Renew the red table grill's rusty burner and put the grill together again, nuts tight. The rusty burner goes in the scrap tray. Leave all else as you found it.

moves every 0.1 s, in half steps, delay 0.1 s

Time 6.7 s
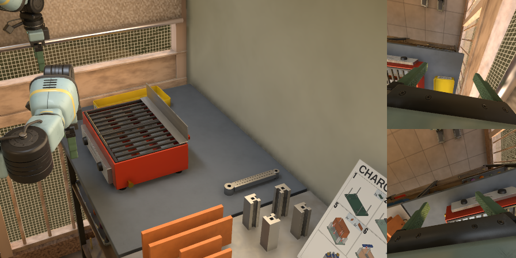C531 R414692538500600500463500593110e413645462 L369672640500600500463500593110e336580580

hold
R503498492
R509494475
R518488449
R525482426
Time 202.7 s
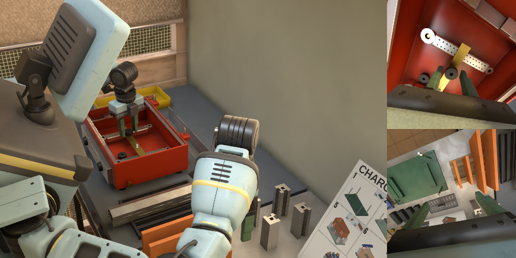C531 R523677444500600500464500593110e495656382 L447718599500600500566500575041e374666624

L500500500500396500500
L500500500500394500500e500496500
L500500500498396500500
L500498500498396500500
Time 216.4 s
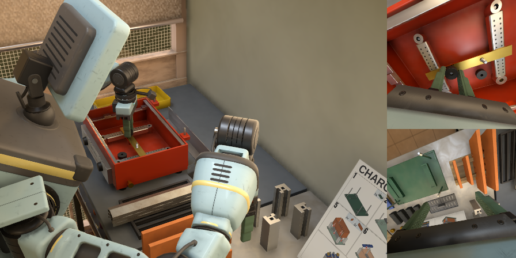C531 R523677444500600500464500593110e495656382 L447718599500600500487500401029e375667624

hold
hold
L500504500500498500512
hold
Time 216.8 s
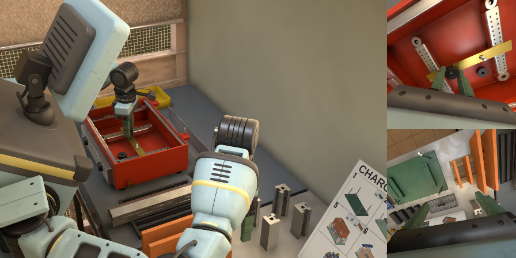C531 R523677444500600500464500593110e495656382 L447718599500600500482500402029e375667624

hold
hold
L500498500500498500500
L500500500500484500500e500494500
L500500500500462500500
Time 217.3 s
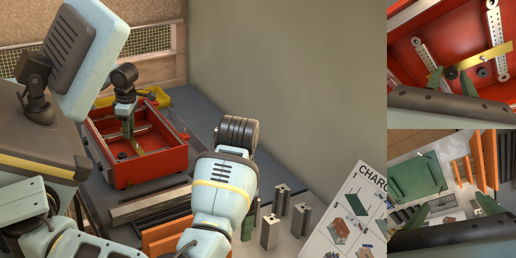C531 R523677444500600500464500593110e495656382 L447718599500600500483500401041e375667624

L500500500500432500500
L500500500500408500500
L500500500500398500500
L500500500500396500500e500496500
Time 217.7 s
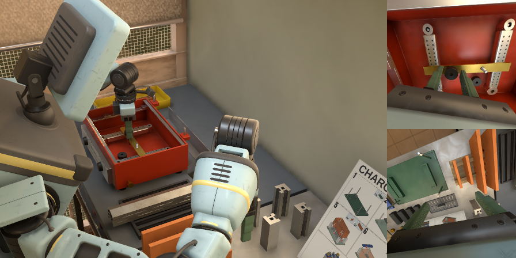C531 R523677444500600500464500593110e495655382 L447719599500600500529500404041e375667624

L500500500500396500500
L500498500500394500500
L500500500498394500500
L500500500498394500500
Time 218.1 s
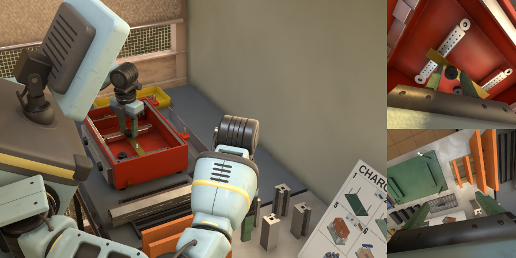C531 R523677444500600500464500593110e495655382 L447718599500600500587500452041e375667624

L500500500500394500500e502496500
L500500500500394502500
L500498500500396500500
L500500500500396500500
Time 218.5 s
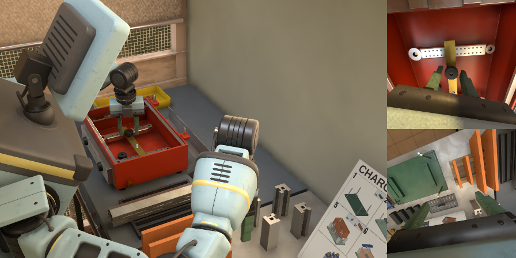C531 R523677444500600500464500593110e495655382 L447718599500600500596500527041e375667624

L500500500498394500500
L500500500498394500500e502494500
L500500500500396502500
L500498500500396502500
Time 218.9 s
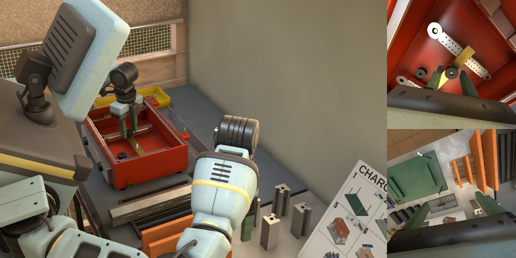C531 R523677444500600500464500593110e495656382 L447718599500600500549500587041e374667624

L500500500500394500500
L500500500500394500500
L500500500500396500500
L500500500498396500500e498494500
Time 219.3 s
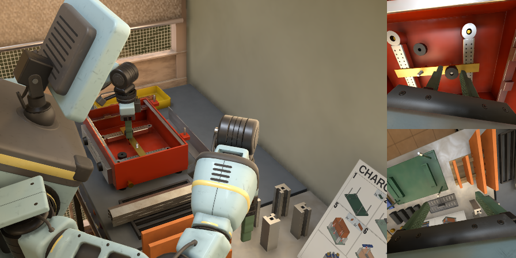C531 R523677444500600500464500593110e495656382 L447718599500600500474500597041e375667624

L500500500498394500500
L500500500500394500500
L500500500500396500500
L500500500500396500500
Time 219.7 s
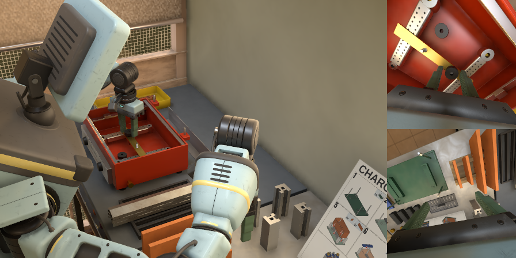C531 R523677444500600500464500593110e495656382 L447718599500600500414500551041e375667624

L500500500500394500500
L500500500500394500500e502494500
L500500500498394500500
L500498500498400500500
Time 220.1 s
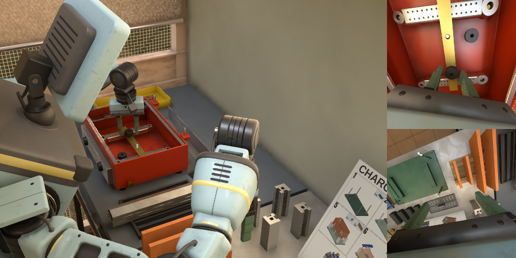C531 R523677444500600500464500593110e495656382 L447718599500600500403500476041e375667624

L500500500500420502500
L500500500500446500500
L500500500500474500500
L498500500500492500500
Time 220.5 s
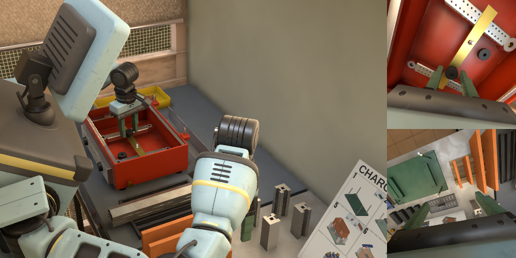C531 R523677444500600500464500593110e495656382 L447718599500600500433500426041e375667624

L500500500
L500500500500500500460
hold
hold
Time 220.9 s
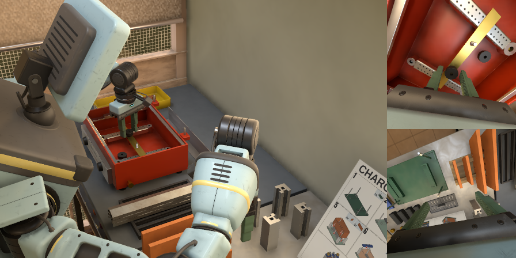C531 R523677444500600500464500593110e495656382 L447718599500600500436500423034e375667624

hold
L500500500500504500500
L500500500500518500500
L500500500500540500500
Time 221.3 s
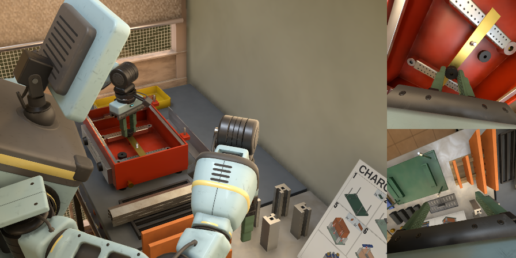C531 R523677444500600500464500593110e495656382 L447718599500600500434500425029e375667624

L500502500500570500500
L500502500500596500500e502498500
L500502500500608500500
L500502500500610498500
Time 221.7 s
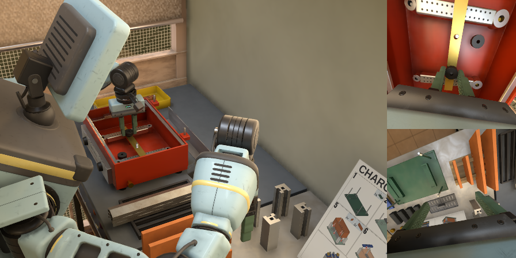C531 R523677444500600500464500593110e495656382 L447718599500600500404500472029e375667624

L500502500500610498500
L500502500500612498500e498496500
L500504500500612498500
L500504500500610498500
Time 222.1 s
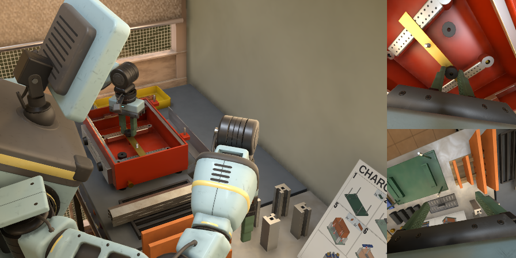C531 R523677444500600500464500593110e495656382 L447718599499600500414500551029e375667624

L502504500500612498500
L502504500500612498500
L502504500500612498500e496496501
L502504500498612498500
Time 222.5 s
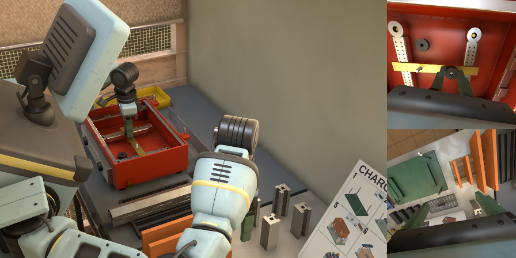C531 R523677444500600500464500593110e495656382 L447718599499600500479500598029e375667624

L502504500498612498500
L502506500498610498500
L502506500498610498500
L502506500498612498500e496496501
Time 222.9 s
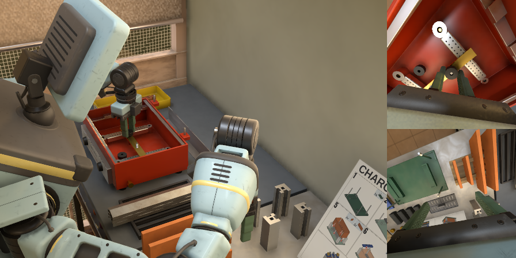C531 R523677444500600500464500593110e495656382 L447718599499600501557500582029e375667624

L502506500498612498500
L502506500498612498500
L500506500498612498500
L500508500498612500500
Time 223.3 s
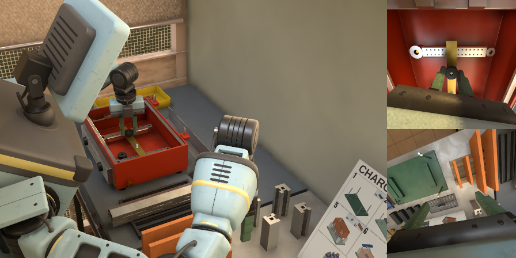C531 R523677444500600500464500593110e495656382 L447718599500600501599500514029e375667624

L500508500498610500500
L500508500498610500500e498496500
L500508500498612500500
L500508500498606500500
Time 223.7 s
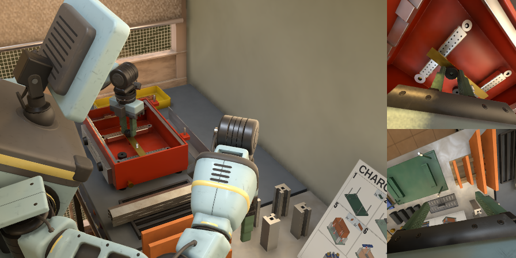C531 R523677444500600500464500593110e495656382 L447718599500600500578500438029e375667624

L500508500498584500500
L500508500498556500500
L500508500498530500500
hold
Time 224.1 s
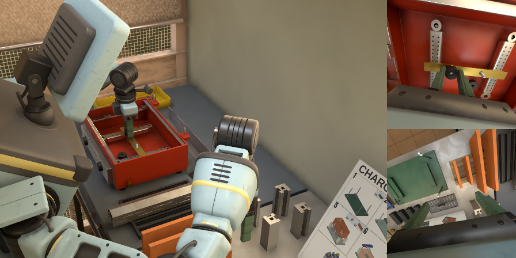C531 R523677444500600500464500593110e495656382 L447718599500600500535500406029e375667624

hold
L500508500500500500512
hold
hold
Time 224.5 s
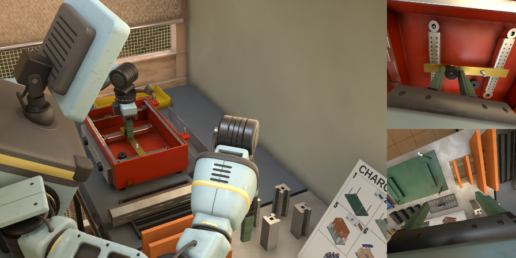C531 R523677444500600500464500593110e495656382 L447719599500600500532500405040e375667624

L500502500498498500500
L500500500498496500500
L500500500500482500500
L500500500500460500500
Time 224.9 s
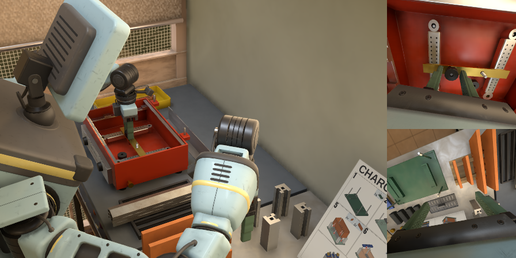C531 R523677444500600500464500593110e495656382 L447719599500600500535500406041e375667624

L500500500500430500500
L500498500500404500500e502494500
L500498500500392500500
L500498500500390500500
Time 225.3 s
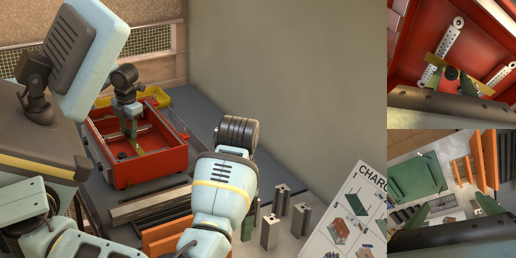C531 R523677444500600500464500593110e495656382 L447719599500600500580500440041e374667624

L500500500498388502500
L500500500498388502500
L500500500500390500500
L500500498500390500500e500494500
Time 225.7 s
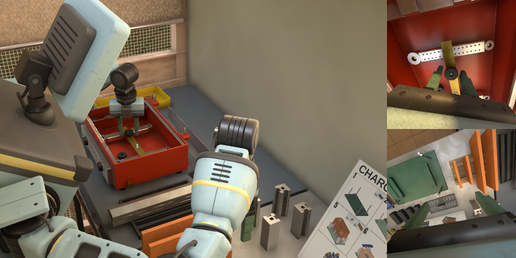C531 R523677444500600500464500593110e495656382 L447719599500600499599500517041e375667624

L500500500500390500500
L500498500500390500500
L500500500500390502500
L500500500498388502500
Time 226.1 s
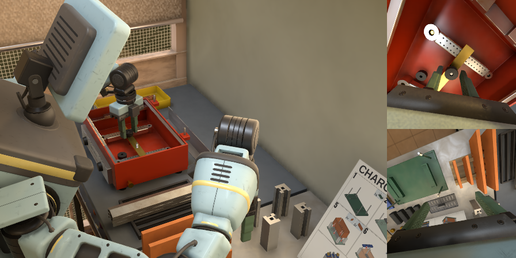C531 R523677444500600500464500593110e495656382 L447719599500600500555500583041e374667624

L500500500498388500500e498494500
L500498500500390500500
L500498500500390500500
L500500500500388500500
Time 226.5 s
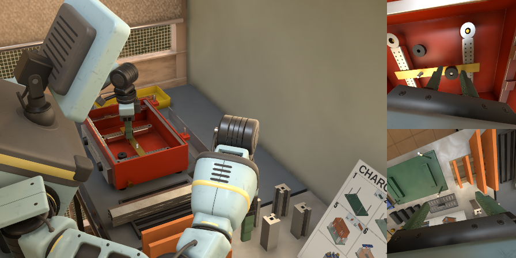C531 R523677444500600500464500593110e495656382 L447719599500600500477500597041e374666624

L500500500500388500500
L500500500498390500500
L500498500498390500500e500496500
L500500500500390502500
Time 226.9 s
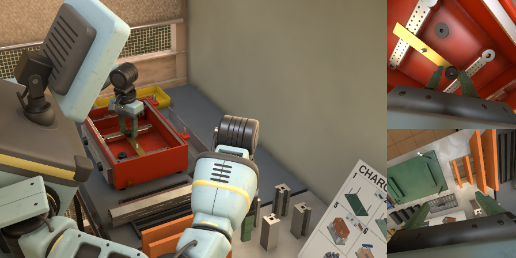C531 R523677444500600500464500593110e495656382 L447719599500600500413501549041e374667624

L500498500500390502500
L500500500500390500500
L500500500500388500500
L500500500500394500500e500494500
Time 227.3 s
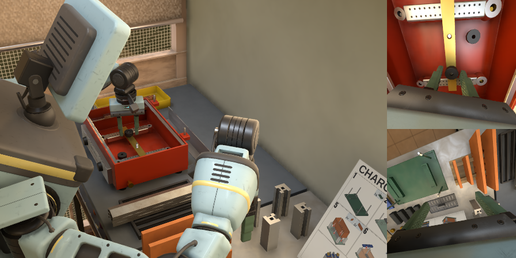C531 R523677444500600500464500593110e495656382 L447719599500600500404500470041e375667624

L500500500500418500500
L500498500500444500500
L500500500500472500500
L500500500500490500500
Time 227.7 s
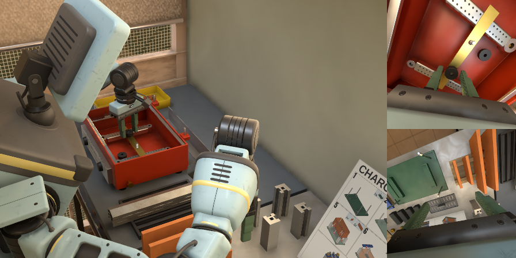C531 R523677444500600500464500593110e495656382 L447718599500600500434500425041e375666624

hold
L500500500500502500460
hold
L500500500500500500500
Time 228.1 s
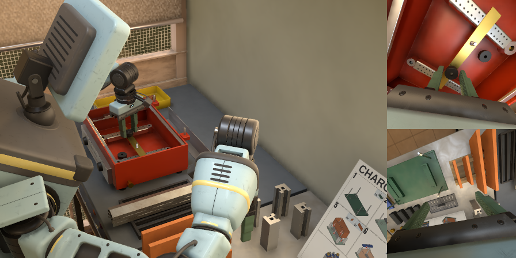C531 R523677444500600500464500593110e495656382 L447718599500600500434500424031e375666624

hold
L500500500500502500500
L500500500500514500500
L500502500500530500500
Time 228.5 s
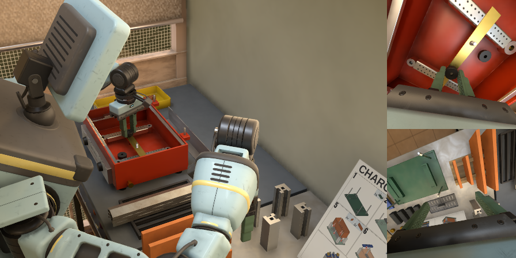C531 R523677444500600500464500593110e495656382 L447718599500600500433500425029e375666624

L500502500500556500500
L500502500500576500500
L500504500500586500500
L500504500500586500500
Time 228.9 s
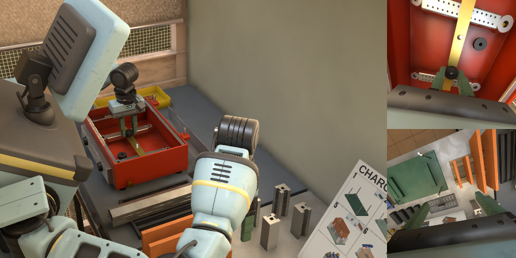C531 R523677444500600500464500593110e495656382 L447718599500600500408500461029e375667624

L500506500500586498500e496494501
L500506500500584498500
L500506500500566500500
L500506500500544498500
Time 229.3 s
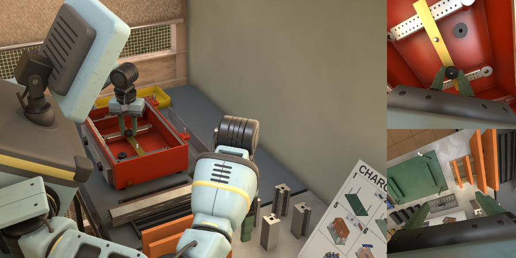C531 R523677444500600500464500593110e495656382 L447718599500600500402500521029e375666624

L500506500500522498500
hold
hold
L500506500500514498500
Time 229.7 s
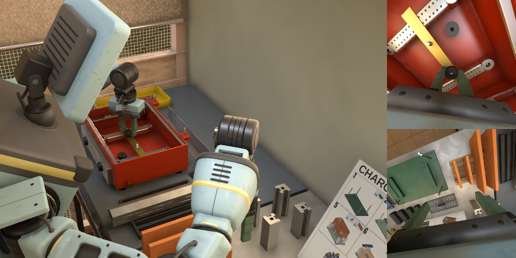C531 R523677444500600500464500593110e495656382 L447718599500600500406500535029e375666624

L500506500500532498500
L500506500500556498500
L500506500500576498500
L502506500500586498500
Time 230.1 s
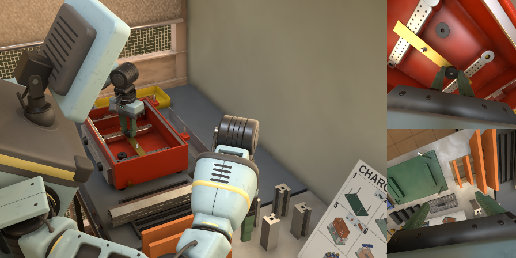C531 R523677444500600500464500593110e495656382 L447718599500600500421500561029e375667624

L502506500500588498500
L500506500500586498500
L500506500500582498500e494494501
L500506500500566498500
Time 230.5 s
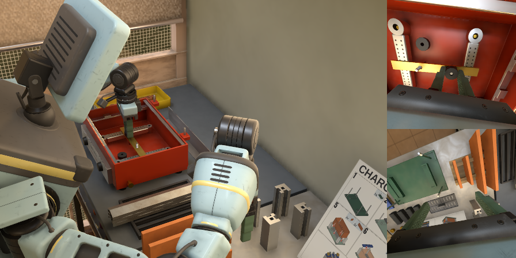C531 R523677444500600500464500593110e495656382 L447718599500600500473500596029e375667624

L502506500500546498500
L502506500498522498500
L502506500498508498500
hold
